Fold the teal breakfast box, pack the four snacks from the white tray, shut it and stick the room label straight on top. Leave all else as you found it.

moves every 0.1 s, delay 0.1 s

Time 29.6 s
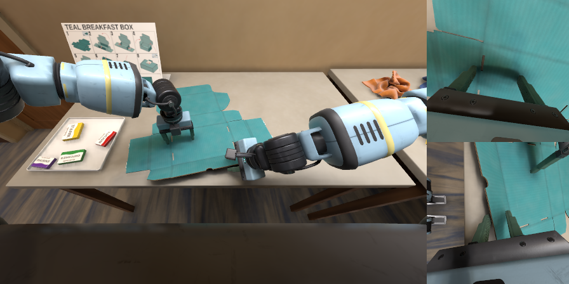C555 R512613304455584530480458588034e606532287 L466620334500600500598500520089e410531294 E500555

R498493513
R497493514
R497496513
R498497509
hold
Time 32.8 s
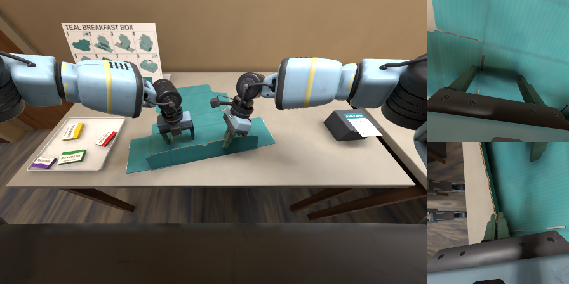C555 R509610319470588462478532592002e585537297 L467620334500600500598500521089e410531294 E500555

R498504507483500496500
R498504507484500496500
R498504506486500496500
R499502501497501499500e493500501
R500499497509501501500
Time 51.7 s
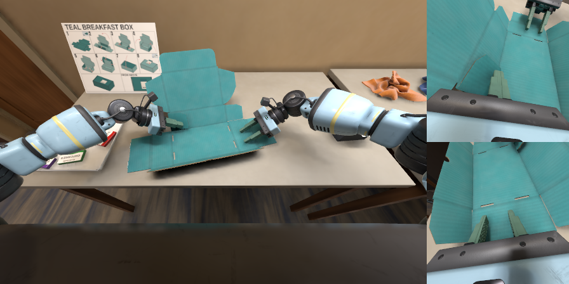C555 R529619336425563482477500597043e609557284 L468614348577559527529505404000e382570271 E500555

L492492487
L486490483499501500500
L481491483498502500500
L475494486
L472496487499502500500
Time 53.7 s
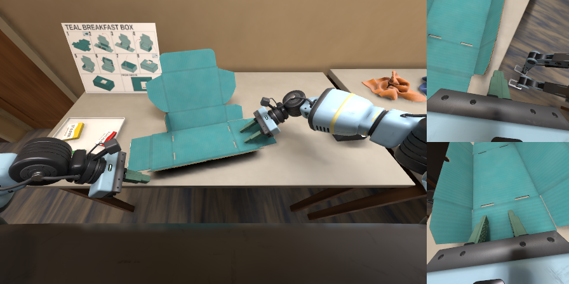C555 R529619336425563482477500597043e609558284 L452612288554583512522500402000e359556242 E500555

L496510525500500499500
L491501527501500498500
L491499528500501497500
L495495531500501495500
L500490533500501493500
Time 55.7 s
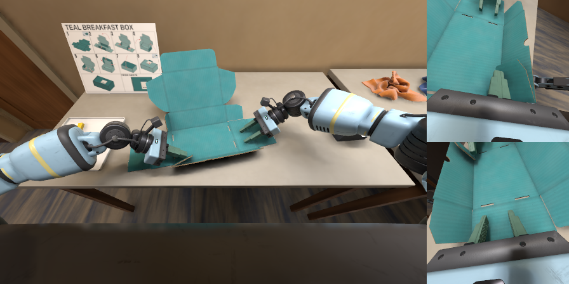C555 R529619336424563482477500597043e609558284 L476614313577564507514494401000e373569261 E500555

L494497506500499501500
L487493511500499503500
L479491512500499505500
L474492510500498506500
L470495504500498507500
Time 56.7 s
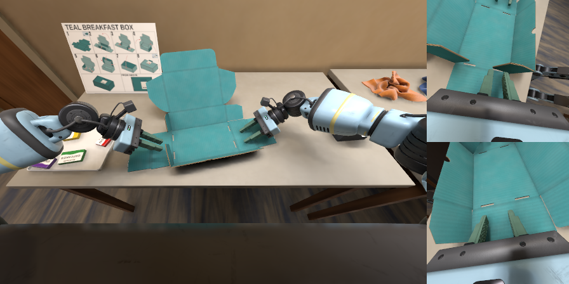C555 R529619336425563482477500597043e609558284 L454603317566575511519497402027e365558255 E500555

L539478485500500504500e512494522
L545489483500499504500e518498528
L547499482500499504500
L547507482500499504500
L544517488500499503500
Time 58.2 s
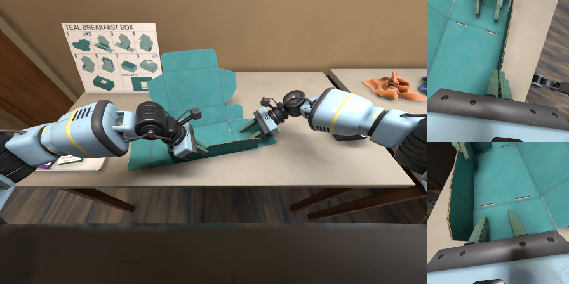C555 R529619336424563482477500597043e609558284 L494609314556582512521500402002e390565281 E500555

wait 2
R501497499
R501487497500501498500 L500501499500500500500
R502485483501506499500 L498501490500505500500
R504491466500511499500 L497501480500511500500
R505494457500513500500e538484469 L497501474499514500500
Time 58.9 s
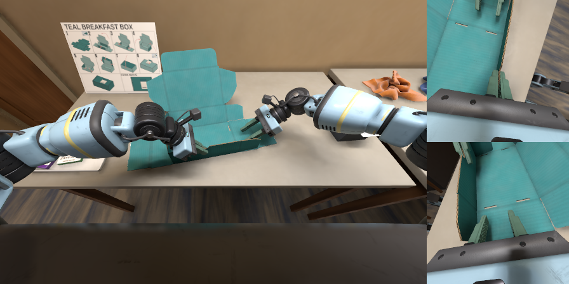C555 R529615333425564485480500598043e613554281 L493609312556582511518501402003e389564280 E500555

R507493462500513501460 L497501476499513500500
R516488490500508501460 L497502486499508500500
R526483520500503501461 L499503495
R531480536499500502500
R530482539499500502500
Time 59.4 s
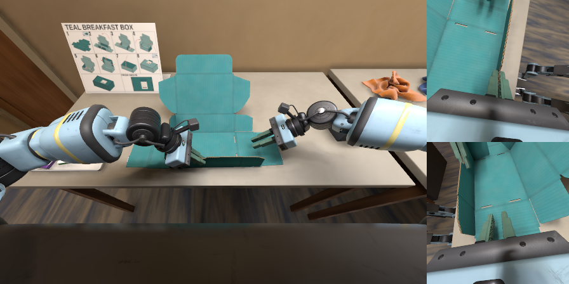C555 R537609324423564499498499600009e627548269 L492609304557582501501501400002e387564278 E500555

R522487544500500502500
R513493548e476503525
R505498549500500501500e468504530
R500501549500500501500e461507530
R493508543500501501500
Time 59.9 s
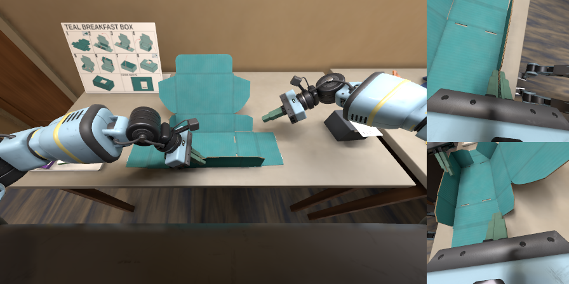C555 R547603348421561498498500600000e618550279 L492609303557582501501500400002e387564278 E500555

R485515537501501501500
R477525523501500501500
R468533506500500501500
R474528490500501501500
R490514478
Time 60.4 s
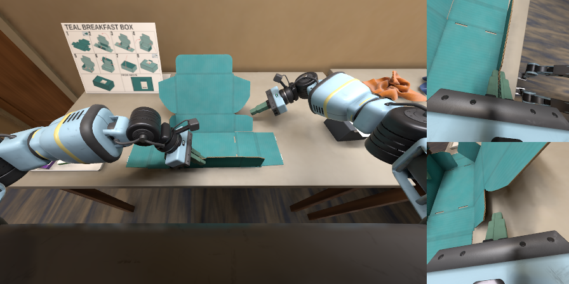C555 R536615362419559498498500600000e597560290 L492609303557582501501500400002e387564278 E500555

R503503471
R504502467
R499503463500500499500e532491481
R494493465501502500500e531486481
R487484470
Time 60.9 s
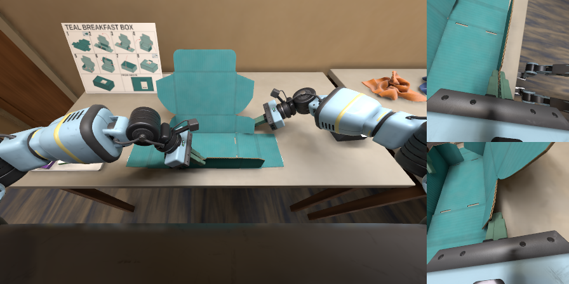C555 R535616346419559501500499600000e615556280 L492609303557582500500500400002e387564278 E500555

R479484476501501500500
R470485485501501500500
R466491491501502500500
R465498499
R469505505501501500500
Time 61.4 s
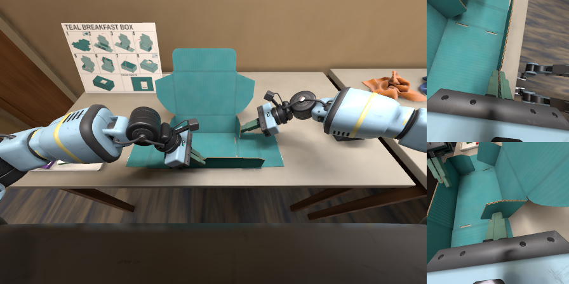C555 R521609337419559505504497600000e615551281 L492609303557582500500500400002e387564278 E500555

R474508509501502500500
R481510510501502501500
R486510510501501501500
R490510510501501500500e487504507
R494507508
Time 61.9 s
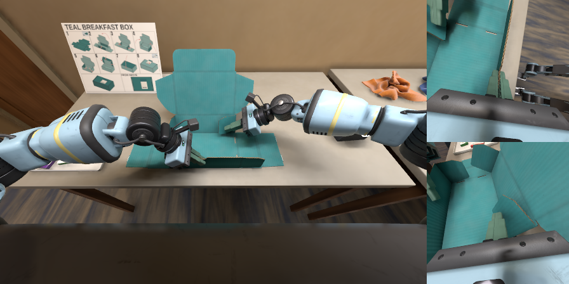C555 R510613341419558508506495600000e607554286 L492609303557582500500500400002e387564278 E500555

hold
hold
hold
hold
hold
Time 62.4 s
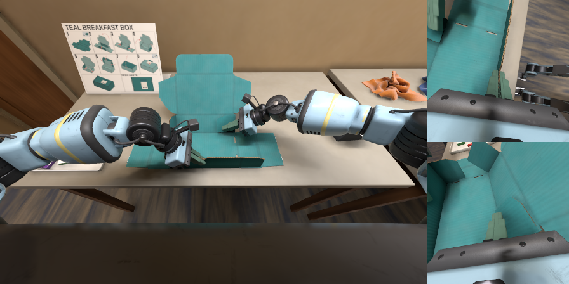C555 R509615343419558509507495600000e605555287 L492610303557582500500500400002e387565278 E500555

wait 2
R505495494
R511490489499499500500
R517488488499498500500
R522490489499498500500
R528493492499498500500
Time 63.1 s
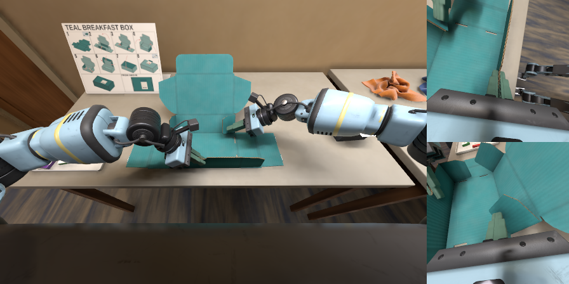C555 R514610338419558507505495600000e610553284 L492610303557582500500500400002e387565278 E500555

R531495492498498499500
R532492482498498497500
R531487471499499494500
R531484465499499492500e527471475
R530485463499499491500
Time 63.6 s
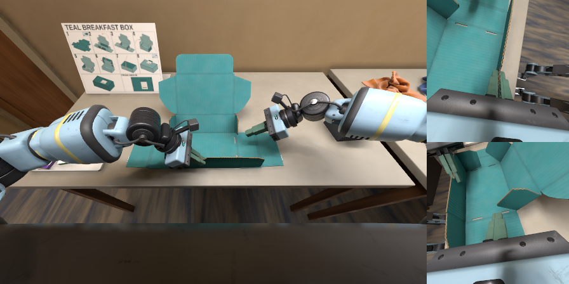C555 R533604326424565503502497600000e626543271 L492609303558582500500500400002e387564278 E500555

R527487460499499491500
R521489457499499492500
R513494454498499492500
R504501453498499491500
R495514461499499491500e502492495
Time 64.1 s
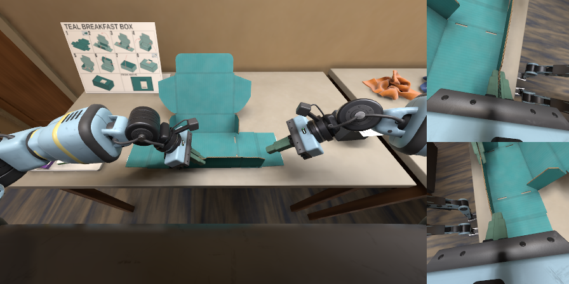C555 R543599302436576501501499600000e637535255 L492609303558582500500500400002e387564278 E500555

R487527473499499491500e492494513
R483537489499499491500e482503529
R482541503499499492500e478513535
R491526517499499498500e483513524
R500510526499499503500
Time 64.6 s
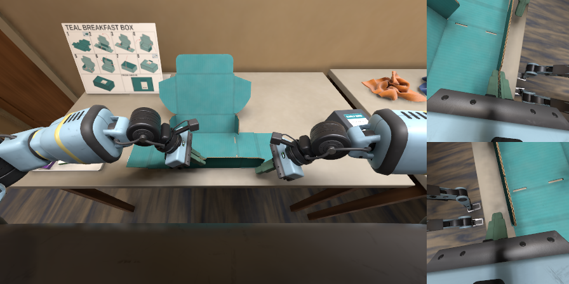C555 R536617298446584499499500600000e629538267 L492609303558582500500500400002e387564278 E500555

R500501531499499506500
R494499532498499508500
R484500531498499508500
R476500528499499508500
R470500519499499507500
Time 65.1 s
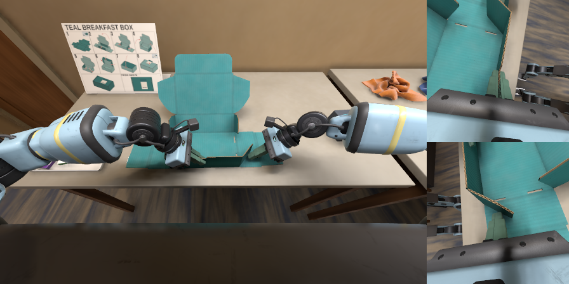C555 R529617314435576495496503600000e623546274 L492609304558582501501500400002e387564278 E500555

R469500510499499507500
R469500501499499507500e486509512
R472500494499499507500
R476500489499499506500
R480500485499499505500
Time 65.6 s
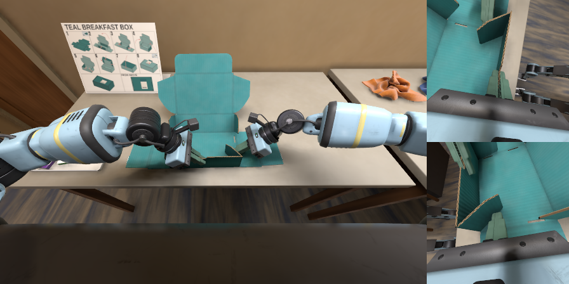C555 R515616315427568492493505600000e616550280 L492609303558582501501500400002e387564278 E500555

R484501482499499504500
R488500482499499502500
R494500488
hold
hold
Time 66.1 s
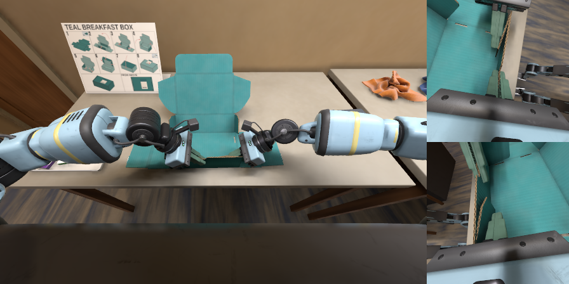C555 R509616307424564490492506599000e615552280 L492609303557582500501500400002e387564278 E500555

hold
R506501511500500499500
R513500521501501498500
R521500522501501496500
R525500517501501494500
R528500510502502493500e509485494
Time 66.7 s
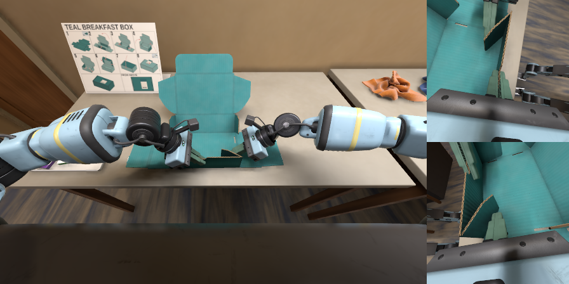C555 R514617314426567491493505600000e616552280 L492609303557582500501500400002e387564278 E500555

R529499505502502493500
R529492504504499496500
R527485504507496498500
R521485504511494499500
R514490503514492499500
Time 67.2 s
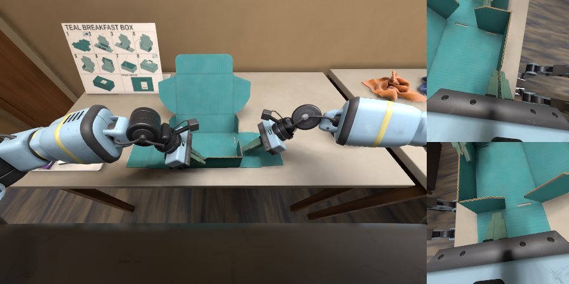C555 R529613317433574496493498600000e623546274 L492609303558582500501500400002e387565278 E500555

R512492502515491499500
R512492503515491500500
R512493502516491500500
R512494502516491499540
R512494502516491499540
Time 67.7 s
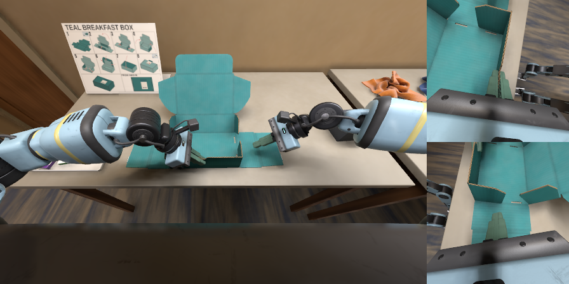C555 R537608319433574508475468591000e631545265 L492609303558582500501500400002e387565278 E500555

R512495503515491499540e509499487
R512495503515491500540e509498487
R513495503516491500540
R514496502516491499536
R513496502515491499500
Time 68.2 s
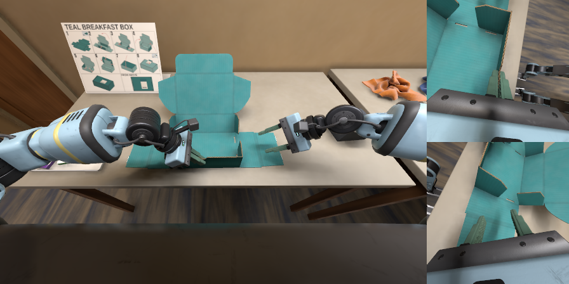C555 R544605320432571517462445575062e635544259 L492609303558582500501500400002e387564278 E500555

R513497503515491500500
R513498503516491500500
R514498503516492499500
R514498502516491499500
R513498503516491499500
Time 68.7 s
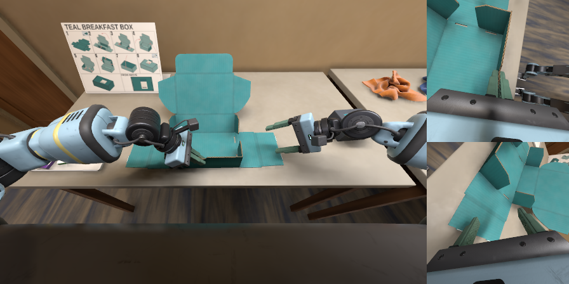C555 R551603321429565526451427548083e639547250 L492609303558582500501500400002e387564278 E500555

R514498503516491500500
R514498503515491500500
R514498503516491499500
R513497502516491499500
R513498502515492499500
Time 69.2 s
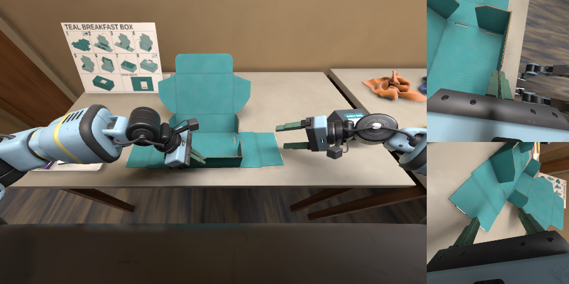C555 R558602323424557532445418516083e642549243 L492609303558582500501500400002e387564278 E500555

R508499502509495500500
R502500501503498500500
hold
hold
hold
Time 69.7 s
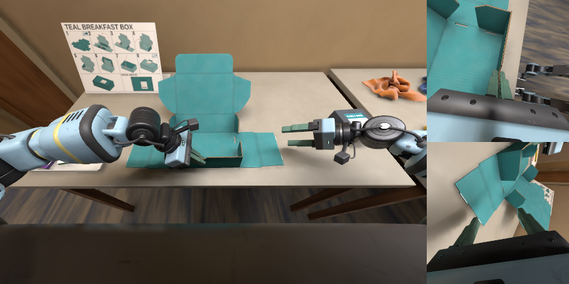C555 R562601323422553534444417499083e643550241 L492609303558582500501500400002e387564278 E500555

hold
L497496501500500493500
R500500501 L494488501500500486500
R498499503500499500500 L491483501500500482500
R494499505500498500500 L491483500500499482500
R484500504 L494489501500499488500e486500484
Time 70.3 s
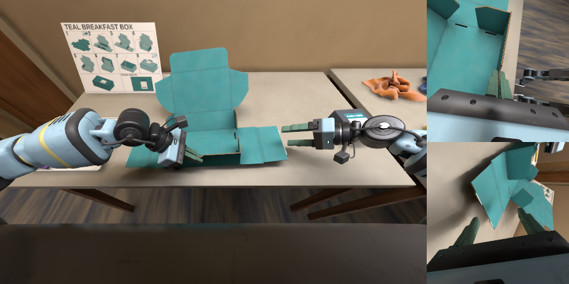C555 R561601324422553533444417499083e642551242 L489604303572570500500500400002e378566269 E500555

R473501501
R467501500
R469500499e493498518 L501501500500500500500
R479494499 L505507500499500506500
R490489500 L509514500499500512500
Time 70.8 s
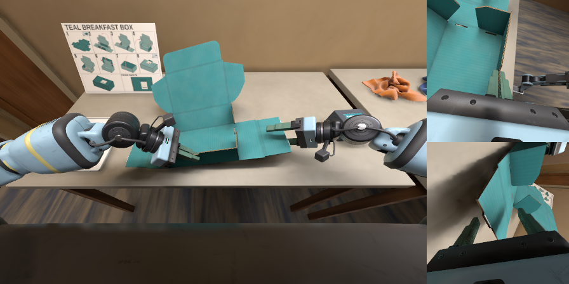C555 R547601324421553532444417499083e639550250 L488603303575567501501500400002e379565270 E500555

R495488500 L510518500499500515500
R493486500500500500482 L508518500500500515500
R486483500 L504512500500500510500
R480479500500500500464
R476483500
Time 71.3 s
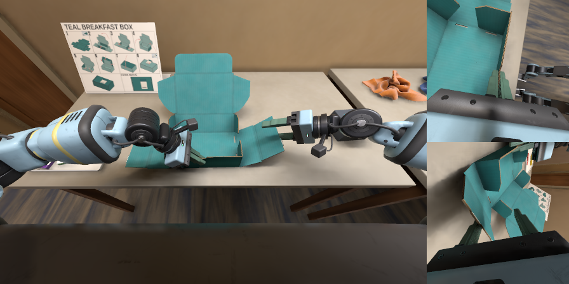C555 R542594324421553532444417499066e638548252 L492609303558581501501501400003e386564278 E500555

R478489500500500500470
R496502500
R514514500
R524522500
R524523501500499500478
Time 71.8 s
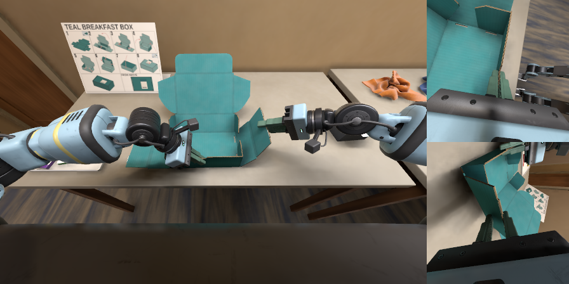C555 R538591324422553533444417499022e637547255 L492609304558582501501501400002e387564278 E500555

R522522501
R520523501
R519524501
R517524500e501506495
R511515500
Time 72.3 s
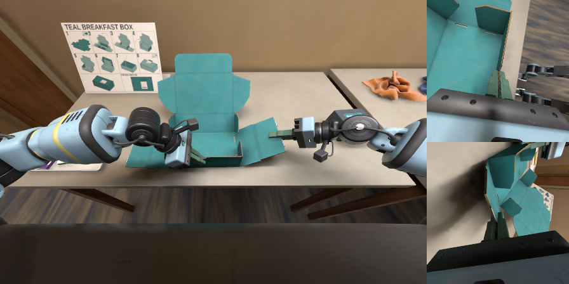C555 R551605325421552532444417498002e639553248 L492609304558582501501501400002e387564278 E500555

hold
R503501501
hold
hold
hold
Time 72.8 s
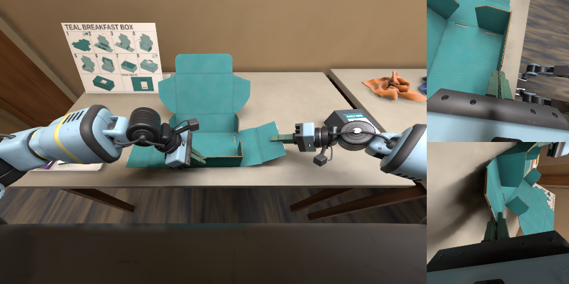C555 R552607325421552532445417498002e639553248 L492609304558582501501501400002e387564278 E500555

L500503500499501501540
L500503500499501501540
L500501500500500500540
L499500500500500500539
R500500499
